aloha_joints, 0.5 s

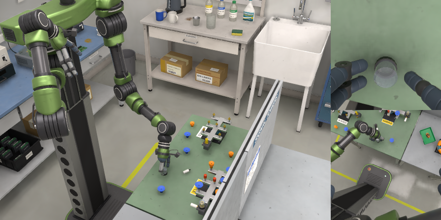R joints 47 81 143 -27 95 -6, 234 -232 1605, 32 22 -92, 47 -88 -5, 126, tips 0 -75 146, 12 74 147, -12 74 147. L joints -20 2 82 37 -65 113, 463 14 886, 0 0 -100, 21 -98 0, 46, tips 0 32 145, 12 -31 147, -12 -31 146. Torso joints 812. Base. Camera 1125 -1133 2285, -39 70 -61, 88 47 -3
[-0.356, 0.043, 1.430, 0.640, -1.137, 1.965, 0.36, 0.000, 0.032, 0.145, 0.012, -0.031, 0.147, -0.012, -0.031, 0.146, 0.826, 1.421, 2.493, -0.478, 1.650, -0.105, 1.00, 0.000, -0.075, 0.146, 0.012, 0.074, 0.147, -0.012, 0.074, 0.147, 0.812, 0.000, 0.000, 0.000]

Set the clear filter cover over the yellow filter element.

[-0.357, 0.043, 1.430, 0.640, -1.134, 1.964, 0.28, 0.000, 0.025, 0.145, 0.012, -0.024, 0.147, -0.012, -0.026, 0.146, 0.826, 1.421, 2.493, -0.478, 1.650, -0.105, 1.00, 0.000, -0.075, 0.146, 0.012, 0.074, 0.147, -0.012, 0.074, 0.147, 0.812, 0.000, 0.000, 0.000]
